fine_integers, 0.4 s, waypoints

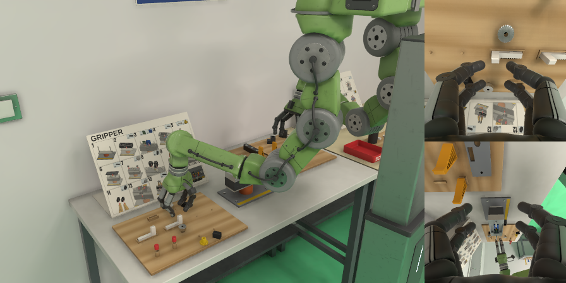R 418 -190 186, 6 43 -90, -99 13 0, 71, tips 18 -44 146, 18 44 146, -18 44 146, -18 -43 146. L 473 335 68, 17 -2 -98, 13 99 0, 32, tips 18 24 147, 18 -24 146, -18 -24 146, -18 24 146. Base. Camera -383 977 762, 67 -63 -40, -69 -72 -2
41843,-18970,18638,-18273,20861,4124,7145,1839,-4373,14599,1842,4372,14608,-1842,4379,14645,-1842,-4346,14640,47330,33478,6773,1956,29600,-171,3222,1832,2425,14669,1842,-2397,14648,-1842,-2400,14648,-1842,2423,14645,0,0,0

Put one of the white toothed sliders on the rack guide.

41704,-20493,18989,-18114,20681,4352,7210,1839,-4388,14599,1842,4488,14609,-1842,4491,14648,-1842,-4376,14641,47300,33515,6778,1962,29603,-169,3258,1833,2448,14675,1842,-2379,14610,-1842,-2364,14641,-1842,2398,14652,54,-82,2
